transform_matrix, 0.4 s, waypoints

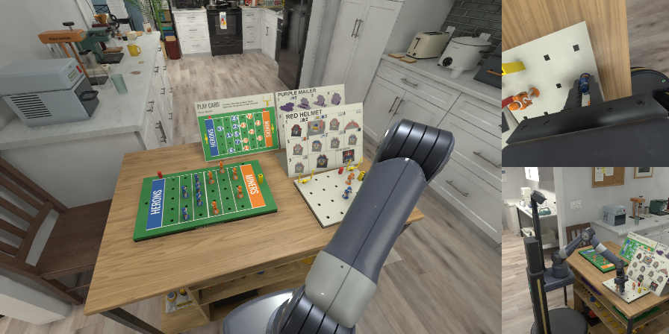R 395 -466 58, 2 -18 -98, -100 -7 -1, 15. Base. Head -14 44. Camera 21 131 726, 70 -18 -69, -25 -97 0
matrix: 0.067 -0.997 0.024 0.395 -0.982 -0.070 -0.177 -0.466 0.178 -0.012 -0.984 0.058; gripper: 0.015
base: 0.000 0.000 0.000
head: -0.252 0.761

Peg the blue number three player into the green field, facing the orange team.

matrix: 0.067 -0.997 0.024 0.395 -0.982 -0.070 -0.177 -0.466 0.178 -0.012 -0.984 0.061; gripper: 0.000
